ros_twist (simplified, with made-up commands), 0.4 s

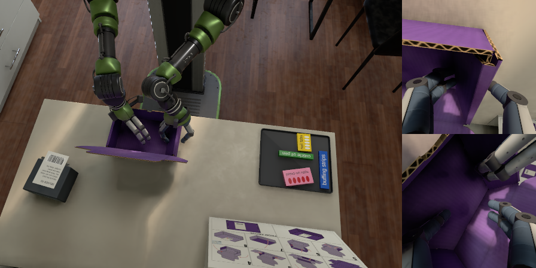R 494 -51 45, 43 50 -75, 49 57 66, 68, tips 0 -42 145, 12 43 146, -12 42 147. L 483 75 29, 33 -5 -94, 0 100 -5, 41, tips 0 27 145, 12 -33 146, -12 -29 146. Base. Camera 879 193 1034, -39 -3 -92, -12 99 2

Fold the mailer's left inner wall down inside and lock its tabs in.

right_twist: {linear: {x: 0.000, y: 0.000, z: 0.000}, angular: {x: 0.00, y: 0.00, z: 0.00}}
right_gripper: {position: 0.100}
right_thumb: {thumb_x: 0.000, thumb_y: 0.000, thumb_z: 0.000}
right_index: {index_x: 0.000, index_y: 0.000, index_z: 0.000}
right_middle: {middle_x: 0.000, middle_y: 0.000, middle_z: 0.000}
left_twist: {linear: {x: 0.001, y: -0.002, z: -0.002}, angular: {x: 0.04, y: 0.01, z: 0.00}}
left_gripper: {position: 0.042}
left_thumb: {thumb_x: 0.000, thumb_y: 0.000, thumb_z: 0.000}
left_index: {index_x: 0.000, index_y: -0.004, index_z: 0.001}
left_middle: {middle_x: 0.000, middle_y: -0.005, middle_z: 0.003}
cmd_vel: {linear: {x: 0.000, y: 0.000}, angular: {z: 0.000}}
